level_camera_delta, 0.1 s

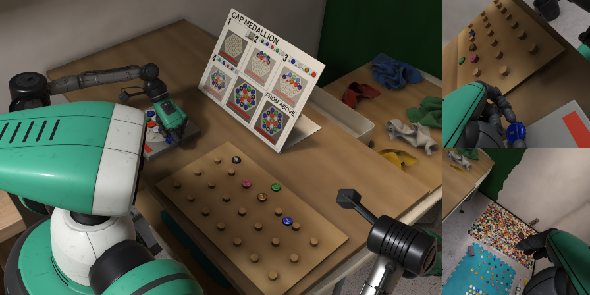R 297 689 410, 0 100 0, 82 0 57, 96, tips 15 -12 123, 21 106 124, 4 106 125, -13 107 122, -28 104 102. L -154 1019 1067, -1 100 2, -66 -2 75, 13, tips 17 -27 107, 17 -66 108, 7 -44 66, -10 -42 59, -22 -41 53. Base. Camera 1914, 0 70 71, 100 0 0

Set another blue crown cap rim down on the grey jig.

R500500500 L456500536500500501497t500499499i500504498m500500500r500500500l501500501 B500500500
